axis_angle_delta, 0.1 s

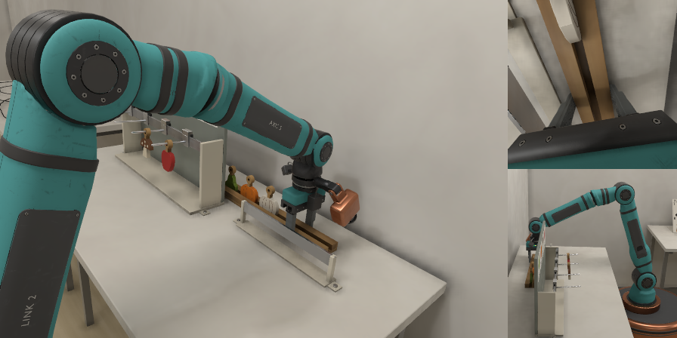R 748 -163 778, 0 0 -100, 95 -32 0, 60. Camera -36 -448 1271, 81 45 -38, 50 -86 7

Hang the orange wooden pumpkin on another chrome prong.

position: -1.3 -3.7 0.0; rotation: -0.54 -0.18 -0.82 0.2; gripper: 5.0
